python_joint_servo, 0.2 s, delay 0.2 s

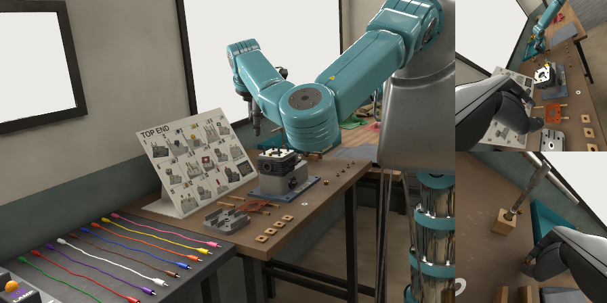R joints 44 31 -55 59 18 -54 66, 578 -342 17, -1 0 -100, 87 -49 -1, 0, tips 15 36 124, 16 56 125, 6 44 72. L joints 25 59 -12 122 82 -79 -17, 392 269 274, 0 0 -100, -57 82 0, 15, tips 15 -26 124, 16 -67 126, 7 -43 74. Torso joints 449. Base. Camera -193 1107 498, 62 -74 -26, -78 -61 -10
right.servo_j([0.763, 0.534, -0.955, 1.023, 0.308, -0.939, 1.147])
right.gripper.move(0.000)
right.move_thumb(0.015, 0.036, 0.124)
right.move_index(0.016, 0.056, 0.125)
right.move_middle(0.006, 0.044, 0.072)
left.servo_j([0.429, 1.026, -0.217, 2.121, 1.423, -1.386, -0.298])
left.gripper.move(0.015)
left.move_thumb(0.015, -0.026, 0.124)
left.move_index(0.016, -0.067, 0.126)
left.move_middle(0.007, -0.043, 0.074)
torso.move(0.449)
base.move(0.000, 0.000, 0.000)

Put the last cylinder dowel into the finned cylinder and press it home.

right.servo_j([0.763, 0.538, -0.953, 1.035, 0.310, -0.947, 1.147])
right.move_thumb(0.016, 0.046, 0.120)
right.move_index(0.017, 0.047, 0.121)
right.move_middle(0.006, 0.044, 0.066)
left.move_thumb(0.015, -0.025, 0.124)
left.move_index(0.015, -0.067, 0.126)
left.move_middle(0.007, -0.043, 0.073)
